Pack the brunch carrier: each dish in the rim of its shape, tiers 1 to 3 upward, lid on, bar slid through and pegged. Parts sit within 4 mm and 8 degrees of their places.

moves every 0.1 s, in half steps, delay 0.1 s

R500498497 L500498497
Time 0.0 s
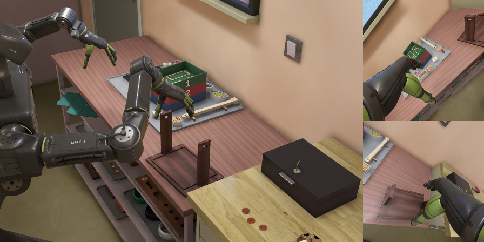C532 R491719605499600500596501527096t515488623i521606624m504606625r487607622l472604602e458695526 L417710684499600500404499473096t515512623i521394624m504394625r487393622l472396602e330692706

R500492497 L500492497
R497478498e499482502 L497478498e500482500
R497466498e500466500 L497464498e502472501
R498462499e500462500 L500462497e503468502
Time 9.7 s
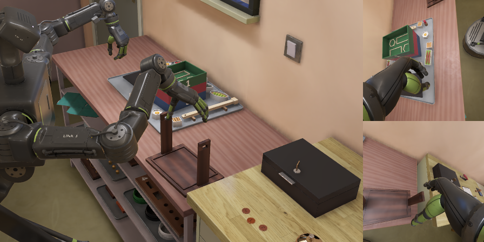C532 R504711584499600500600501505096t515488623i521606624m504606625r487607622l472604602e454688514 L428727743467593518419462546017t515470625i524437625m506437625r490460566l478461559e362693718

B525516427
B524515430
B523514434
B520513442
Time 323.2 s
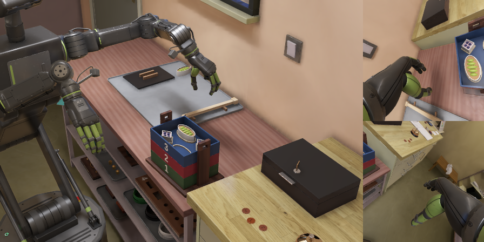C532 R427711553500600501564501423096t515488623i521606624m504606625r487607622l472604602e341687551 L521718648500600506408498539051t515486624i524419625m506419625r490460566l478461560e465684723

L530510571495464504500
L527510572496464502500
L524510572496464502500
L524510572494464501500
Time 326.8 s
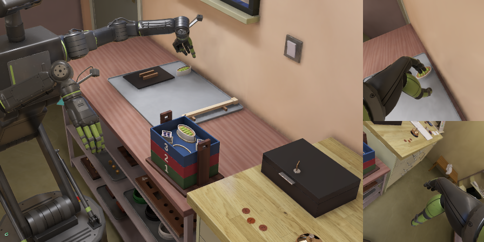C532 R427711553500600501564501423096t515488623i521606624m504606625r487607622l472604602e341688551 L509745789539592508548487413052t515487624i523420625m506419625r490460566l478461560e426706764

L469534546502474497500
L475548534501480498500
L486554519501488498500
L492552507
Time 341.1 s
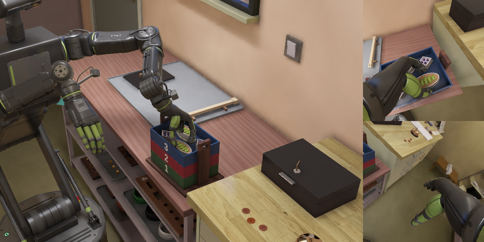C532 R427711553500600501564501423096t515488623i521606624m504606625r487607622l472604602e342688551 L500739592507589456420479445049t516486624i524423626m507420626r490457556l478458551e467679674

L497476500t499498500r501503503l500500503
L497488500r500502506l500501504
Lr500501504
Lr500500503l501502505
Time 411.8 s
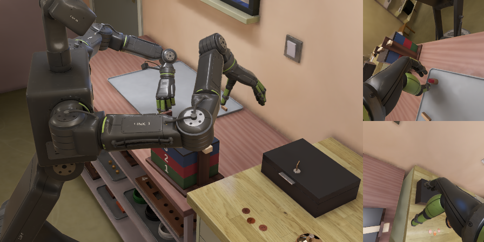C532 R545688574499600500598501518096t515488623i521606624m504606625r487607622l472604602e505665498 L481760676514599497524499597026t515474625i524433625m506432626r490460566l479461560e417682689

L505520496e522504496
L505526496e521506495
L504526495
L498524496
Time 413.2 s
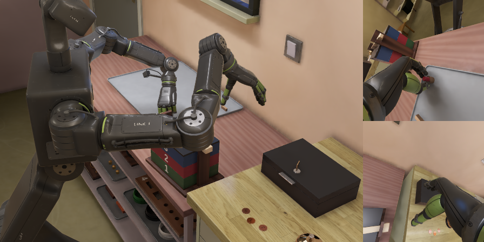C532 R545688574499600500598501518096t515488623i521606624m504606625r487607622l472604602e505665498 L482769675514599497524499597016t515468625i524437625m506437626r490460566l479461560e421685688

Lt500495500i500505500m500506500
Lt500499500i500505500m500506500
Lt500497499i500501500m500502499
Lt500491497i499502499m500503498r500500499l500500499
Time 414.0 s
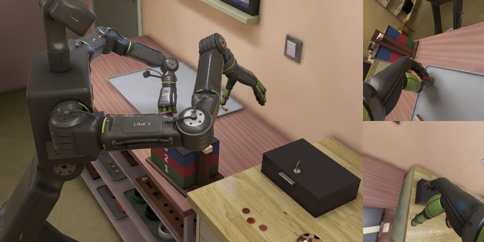C532 R545688574499600500598501518096t515488623i521606624m504606625r487607622l472604602e505665498 L483769675514599497524499597006t516463624i524441625m506443626r490460564l479461557e421685688

Lt500490497i499505499m500505498l501500498
Lr500500497l500500498
Lr500500497l500500498
Ll500500498
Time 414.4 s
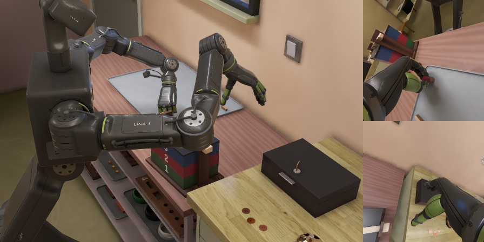C532 R545688574499600500598501518096t515488623i521606624m504606625r487607622l472604602e505665498 L483769675514599497524499597007t515463624i524441625m506443626r490460561l479460555e421685688

L497494498r500499497l500499498
L498490499
L498486499
L498480499r499499499l500499499
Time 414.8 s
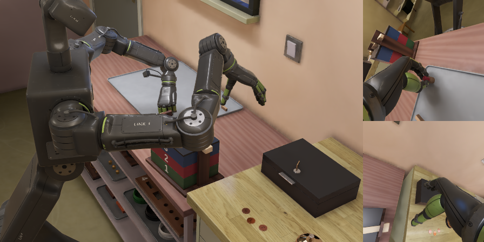C532 R545688574499600500598501518096t515488623i521606624m504606625r487607622l472604602e505665498 L482768675514599497524499597007t515464624i524441625m506443626r490459558l479460552e421685688

L500474497
L498472496
L497472498r500499499l500499499
L498476499
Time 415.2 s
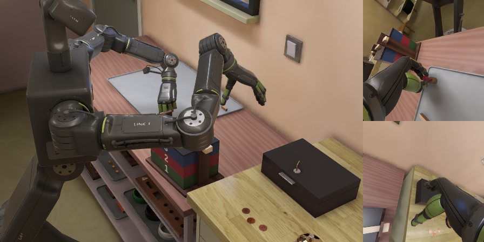C532 R545688574499600500598501518096t515488623i521606624m504606625r487607622l472604602e505665498 L482764675514599497524499597007t515464624i524441625m506443626r490459557l478459552e420683689

L500484497
L500492497
hold
hold
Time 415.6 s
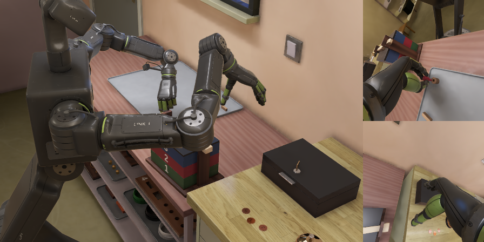C532 R545688574499600500598501518096t515488623i521606624m504606625r487607622l472604602e505665498 L483761675514599497524499597007t515464624i524441625m506443626r490458556l478458551e419682689

hold
L498488496
L497476490
L498460479
L496448465502498501500
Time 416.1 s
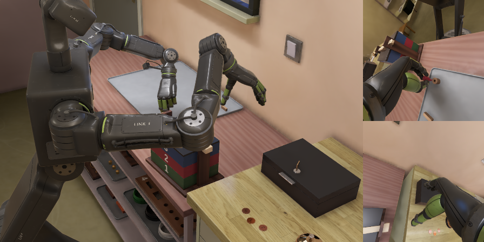C532 R545688574499600500598501518096t515488623i521606624m504606625r487607622l472604602e505665498 L483758674514599497524499597007t515464624i524441625m506443626r490458556l478458551e418681689

L496438450500496503500
L496432438
L496432430499498502500
L496434428499496502500
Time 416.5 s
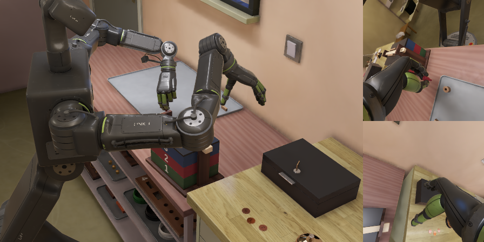C532 R545688574499600500598501518096t515488623i521606624m504606625r487607622l472604602e505665498 L482746664513599498522499598007t515464624i524441625m506443626r490458556l478458551e414678690

L495434429498496503500t500489497i499507498m500506498r500499500
L495434429e507486500
L494436426499498502500t500488496m500506497e513486499
L495438425499496502500t500490497i499505498m500505497e518488499
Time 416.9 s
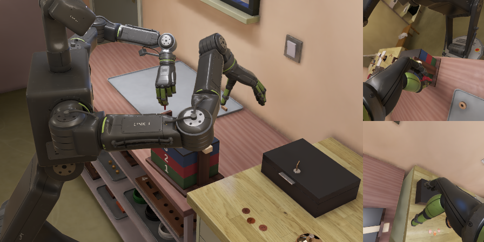C532 R545688574499600500598501518096t515488623i521606624m504606625r487607622l472604602e505665498 L482732649512599497520501598006t515464625i524441625m506443626r490457556l478458551e413675690

L495450432498496503500e521490498
L495464442
L496482458499498502500t501489497
L497494473
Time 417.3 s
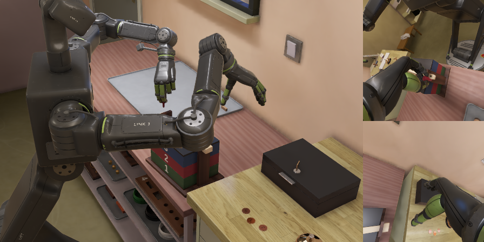C532 R545688574499600500598501518096t515488623i521606624m504606625r487607622l472604602e505665498 L481721634510599497517502598007t515464625i524441625m507443625r490457556l478458551e417673690

L496502485
L498504493
L500502497
hold
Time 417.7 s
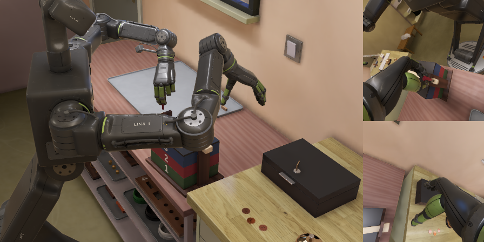C532 R545688574499600500598501518096t515488623i521606624m504606625r487607622l472604602e505665498 L481721631510599496516502599007t515464625i524441625m507442625r490457556l478458551e418673690

hold
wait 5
L498498496503500500500
L498500496506500499500
L499504494507500500500
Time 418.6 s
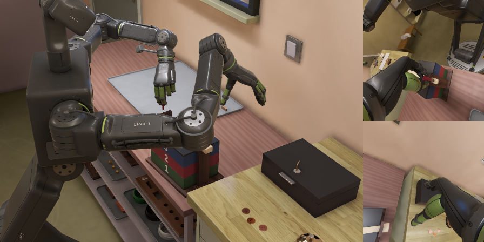C532 R545688574499600500598501518096t515488623i521606624m504606625r487607622l472604602e505665498 L481721631510599497516501599007t515464625i524441625m507442625r490457556l478458551e419673690

L499508494
L498508496503500500500
L497508498
Lt502489496i498506498
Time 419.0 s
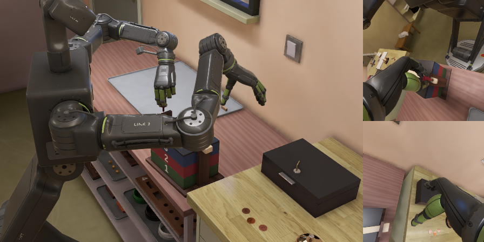C532 R545688574499600500598501518096t515488623i521606624m504606625r487607622l472604602e505665498 L481723630510600500516498599007t515464625i524441625m507442625r490457556l478458551e420673689

hold
hold
hold
hold
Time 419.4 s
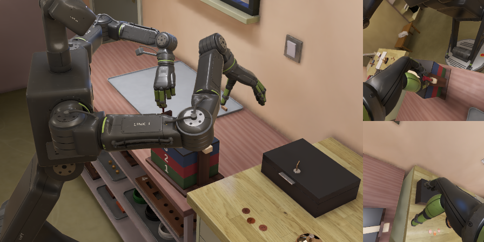C532 R545688574499600500598501518096t515488623i521606624m504606625r487607622l472604602e505665498 L481724630510600501517498599007t516464624i523441625m507443625r490457556l478458551e420673690

hold
Lt500490497m500504499
hold
hold
L500502497499500502500
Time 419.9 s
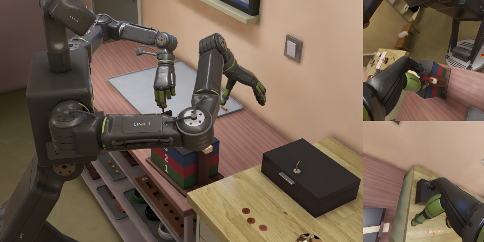C532 R545688574499600500598501518096t515488623i521606624m504606625r487607622l472604602e505665498 L481724630510600501516498599007t515464624i523441625m507442626r490457556l478458551e420673690

L500504497
L500504497
L500502497
L498502499
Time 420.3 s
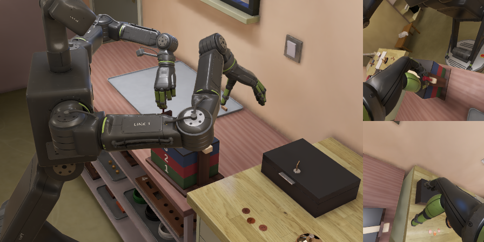C532 R545688574499600500598501518096t515488623i521606624m504606625r487607622l472604602e505665498 L481725630509600500516499599007t515464624i523441625m507442626r490457556l478458551e420674689

L498502499
hold
L498502496
L498504496
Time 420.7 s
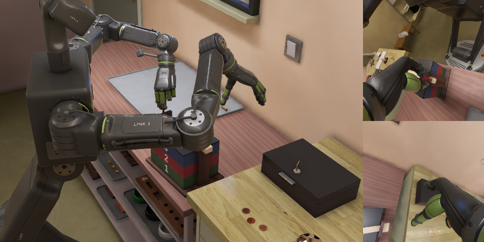C532 R545688574499600500598501518096t515488623i521606624m504606625r487607622l472604602e505665498 L481726630509600500516499599007t515464624i523441625m507442626r490457556l478458551e420674689

L498498499t501488496m499506497
hold
Li499507497
hold
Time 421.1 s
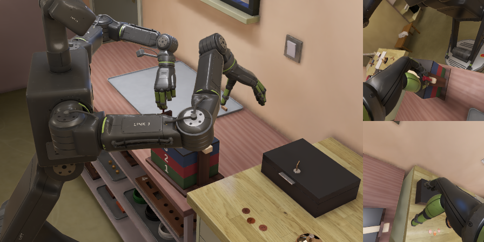C532 R545688574499600500598501518096t515488623i521606624m504606625r487607622l472604602e505665498 L481726630509600500517499599006t515464624i523441625m506443625r490457556l478458551e420674689

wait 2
Lt501490497i499506498m500505498
L498500496
L498502496
L498504499
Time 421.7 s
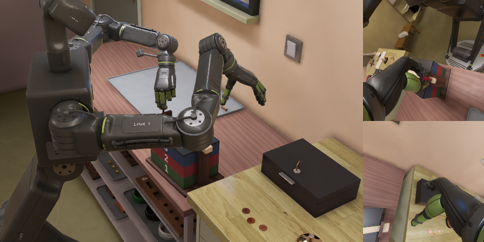C532 R545688574499600500598501518096t515488623i521606624m504606625r487607622l472604602e505665498 L481726630509600500516499599006t515464624i524441625m506443625r490457556l478458551e420674689

L498508499t501489496
L498510499t501487496i499507498m500506498
L498510499t502486495m500507497
L498498499i498508498
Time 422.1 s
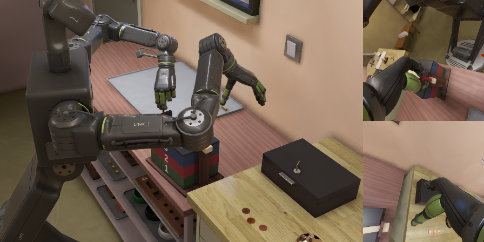C532 R545688573499600500598501518096t515488623i521606624m504606625r487607622l472604602e505665498 L481726630509600500516499599006t515463624i524441625m506443625r490457556l478458551e420674689

hold
Li498508497
hold
hold
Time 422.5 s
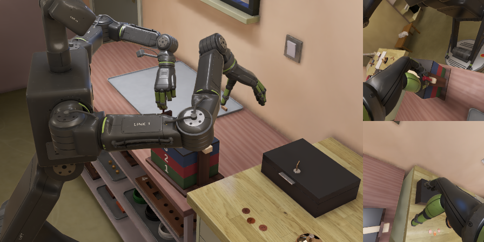C532 R545688574499600500598501518096t515488623i521606624m504606625r487607622l472604602e505665498 L482726630509600500516499599006t516463624i523441625m507443625r490457556l478458551e420674689

hold
Lt501490497i499506498m500505498
Lt500497499i500502499m500501499
Lt500501500i500499500m500499500
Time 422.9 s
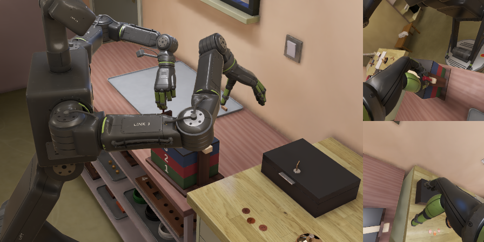C532 R545688574499600500598501518096t515488623i521606624m504606625r487607622l472604602e505665498 L481726630509600500516499599006t515464624i524441625m507443625r490457556l478458551e420674689

Lt500503500i500496500m500497500
Lt500505500i500495500m500495500
Lt500504500
hold
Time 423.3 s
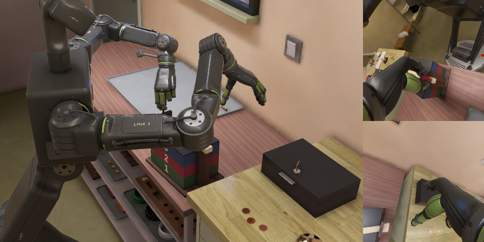C532 R545688574499600500598501518096t515488623i521606624m504606625r487607622l472604602e505665498 L481726630509600500517499599014t515467624i524437625m507439625r490457556l478458551e420674689

Li500501500m500498500r500500503l500500502
Lt500501500i500501500r500501504l501502505
Lr500502507l501504505
L498496499l500502504
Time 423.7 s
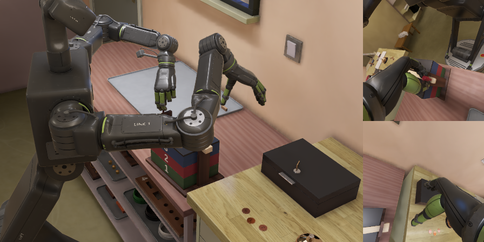C532 R545688574499600500598501518096t515488623i521606624m504606625r487607622l472604602e505665498 L481726630509600500516499599017t515469624i524437625m507436625r490458559l478459554e420674689

L498490499r500500503
L497478498r500500502l500500502
L498458496r500500502l501501502
L498446496r500501503l501500502
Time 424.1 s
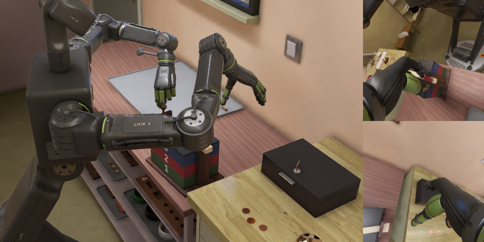C532 R545688574499600500598501518096t515488623i521606624m504606625r487607622l472604602e505665498 L481723630509600500516499599018t515470624i524437625m507436625r490459564l478461557e420674689

L500452497r500501501l501500502
L500466497r500501501
L498482499
hold
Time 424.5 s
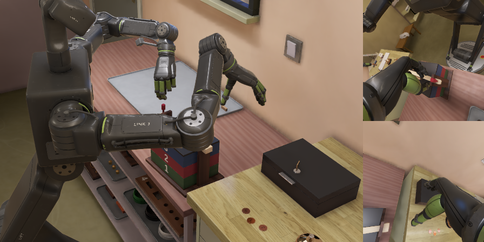C532 R545688574499600500598501518096t515488623i521606624m504606625r487607622l472604602e505665498 L482714630509600500516499599018t515470624i524437625m507436625r490460566l479461560e420672689

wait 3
L498498496
L498500496
L498500496
hold
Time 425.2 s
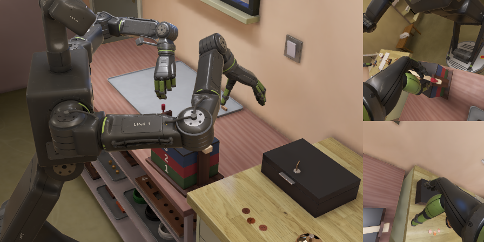C532 R545688574499600500598501518096t515488623i521606624m504606625r487607622l472604602e505665498 L482714630509600500516499599018t515470624i524437625m507436625r490460566l479461560e420672689

hold
Li500498501
Lt517495500i501485502m500493502r500500502
Lt540476490i503458497m500475506r499498521l500501507
Lt549457475i502440485m499435495r495468550l496491531
Lt534444460i501441475m498423479r492416543l486456543
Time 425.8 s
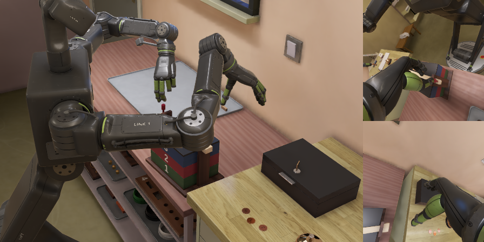C532 R545688574499600500598501518096t515488623i521606624m504606625r487607622l472604602e505665498 L482714630509600500516499599028t543458621i526410626m507421630r490461578l479462564e420672689

Lt505446457i500460476m498443476r493399510l480420520
Lt489464471r496424482l483426496
Lt492486488i500494495m499494494l491463488
Lt496500502i496512511m499508506r500494495l499491494
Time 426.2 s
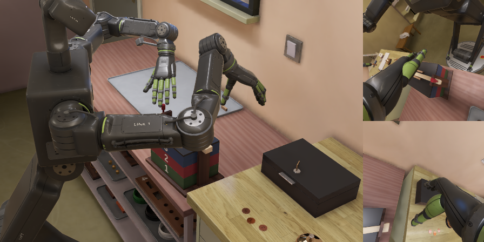C532 R545688574499600500598501518096t515488623i521606624m504606625r487607622l472604602e505665498 L482714630509600500516499599028t561399575i527359600m505352608r482360602l460385592e420672689

Lt496515510i490542526m499549519r501522515l502510507
Lt488528513i490573526m500591500r505575516l509544512
Lt476541508i495577513m502591462r507598481l516574490
Lt469544496i499551501m502556452r506576452l515564466
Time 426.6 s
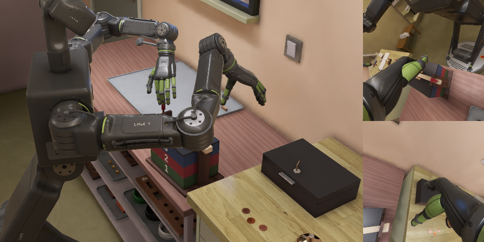C532 R545688574499600500598501518096t515488623i521606624m504606625r487607622l472604602e505665498 L482714630509600500516499599000t551416587i516412628m504422622r485405620l463410603e420672689

Lt476530493i501522497r503533454l514534461
Lt485517494i500506499l507506477
Lt494506498i500503499r501501493l502501492
L500498497499500502500t497504499i500502500m500500496r500499496l501500495
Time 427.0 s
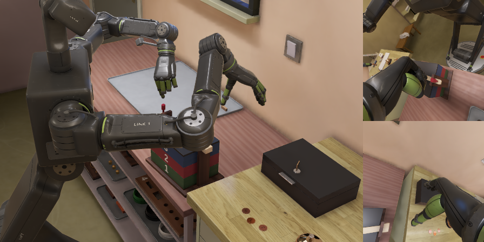C532 R545688574499600500598501518096t515488623i521606624m504606625r487607622l472604602e505665498 L482714630509600500516499599000t523453581i516447626m506457578r490461570l477461564e420672689

L500502497495500504500t499502499i501504499r500499497l500500496
L498508499488500506500t499501499
L500512500480500510500
L500516500475500514500
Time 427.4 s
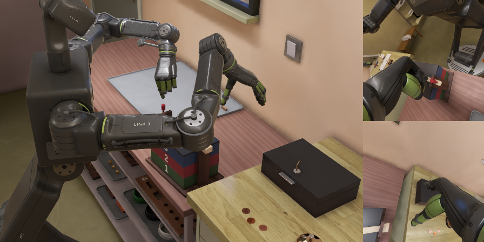C532 R545688574499600500598501518096t515488623i521606624m504606625r487607622l472604602e505665498 L482716630505600493516506598000t521455580i517451625m506456575r490460566l478461560e420672689

L500518500474502516500
L501518498476502512500
L500518497485502507500
L498516499493500502500
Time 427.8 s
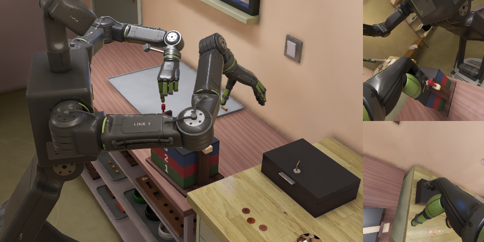C532 R545688574499600500598501518096t515488623i521606624m504606625r487607622l472604602e505665498 L482720630495597475515525595000t521455580i517452625m506456575r490460566l478461560e422676689

L497514498
L497512498500500500500
L498510499
L498512499
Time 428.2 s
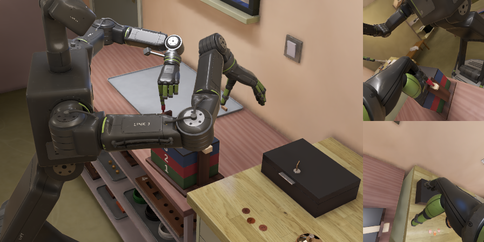C532 R545688574499600500598501518096t515488623i521606624m504606625r487607622l472604602e505665498 L482723630495596473515528595000t521455580i517451625m506456575r490460566l478461560e422677689

L498518499
L499524502i500502499
L498528503i500505499
L498532503i501509497
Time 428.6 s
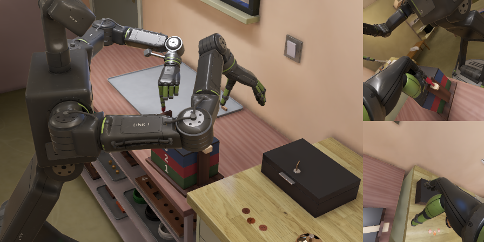C532 R545688573499600500598501518096t515488623i521606624m504606625r487607622l472604602e505665498 L482724629495596472516528595000t521455580i516442627m506456575r490460566l478461560e422678689

L498534506i502514496e503500500
L497540508
L497544510i502515496
L497546510i503516495
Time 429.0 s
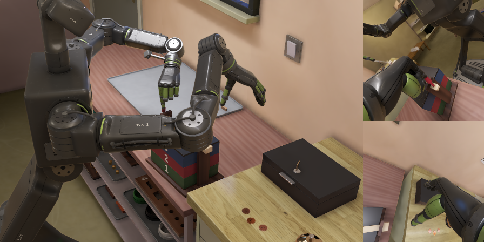C532 R545688573499600500598500518096t515488623i521606624m504606625r487607622l472604602e505665498 L482725628495596471516529594000t521455580i516443627m506456574r490460566l478461560e423677689

Li503517494
L499546512i503519494
Li503520493
Li504521493
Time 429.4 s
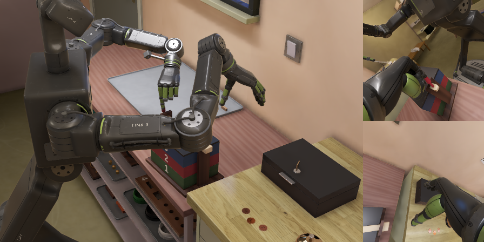C532 R544688573499600500598500518096t515488623i521606624m504606625r487607622l472604602e505665498 L482725628495595470516530594000t521455580i516442627m506456574r490460566l478461560e423678689

Li504522492
Li504523491
Li500521492
L502546514
